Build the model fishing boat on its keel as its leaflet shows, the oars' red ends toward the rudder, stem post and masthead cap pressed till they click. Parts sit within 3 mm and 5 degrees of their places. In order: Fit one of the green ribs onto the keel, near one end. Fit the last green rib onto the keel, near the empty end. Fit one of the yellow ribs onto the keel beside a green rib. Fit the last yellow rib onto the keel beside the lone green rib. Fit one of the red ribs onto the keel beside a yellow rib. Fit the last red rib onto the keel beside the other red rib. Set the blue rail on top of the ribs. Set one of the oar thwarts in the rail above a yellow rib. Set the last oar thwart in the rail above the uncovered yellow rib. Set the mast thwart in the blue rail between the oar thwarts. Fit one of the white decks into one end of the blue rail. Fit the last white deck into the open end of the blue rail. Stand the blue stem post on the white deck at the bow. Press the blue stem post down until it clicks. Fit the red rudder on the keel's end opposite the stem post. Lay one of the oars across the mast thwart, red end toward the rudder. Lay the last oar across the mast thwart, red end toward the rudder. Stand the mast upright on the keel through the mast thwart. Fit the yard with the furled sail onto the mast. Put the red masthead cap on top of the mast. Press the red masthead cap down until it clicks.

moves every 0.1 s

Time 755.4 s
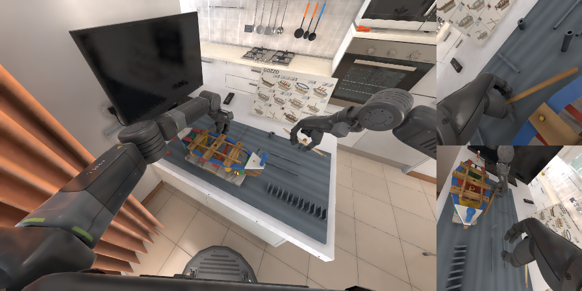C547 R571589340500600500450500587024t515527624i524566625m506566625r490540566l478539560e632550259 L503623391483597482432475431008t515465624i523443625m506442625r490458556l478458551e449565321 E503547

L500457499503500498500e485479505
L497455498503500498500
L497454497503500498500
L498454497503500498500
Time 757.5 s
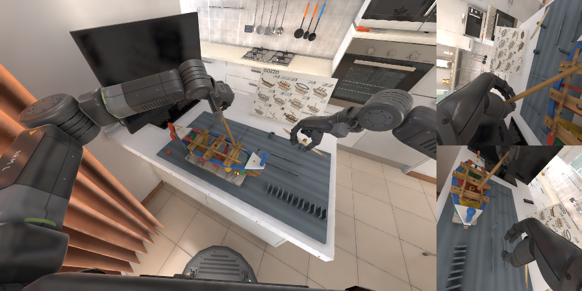C547 R571589340500600500450500587024t515527624i524566625m506566625r490540566l478539560e632550259 L500575376482582554411510455008t515465624i524442625m506442625r490458556l478458551e414546318 E503547

L494485471528517507500
L493485472528517507500
Re500500500 L493486473529516506500e472506485
Re500499500 L493487474528516506500e473508484
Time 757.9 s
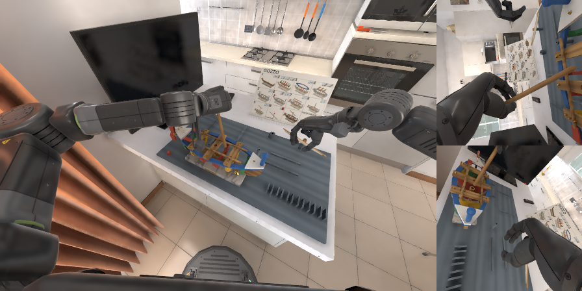C547 R571589340500600500450500587024t515527624i524566625m506566625r490540566l478539560e632550259 L498568366493552585403515482008t516465624i524442625m507442625r490457556l478458551e402548312 E503547

L493487474528516507500
L493486476527515507500
L493489479524513505500
L494494484518510504500
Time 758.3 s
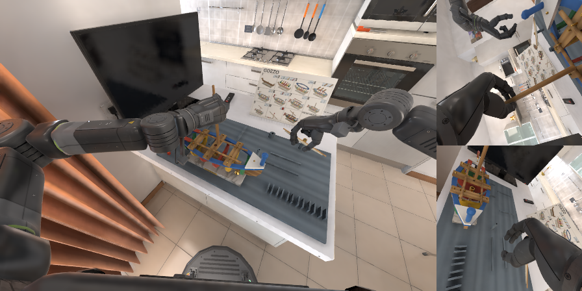C547 R571589340500600500450500587024t515527624i524566625m506566625r490540566l478539560e632550259 L497562358508518598401509507008t516465624i524442625m507442625r490457556l478458551e392553305 E503547

L496500490512507503500
L498506495
L499510498502501500500
L499508499
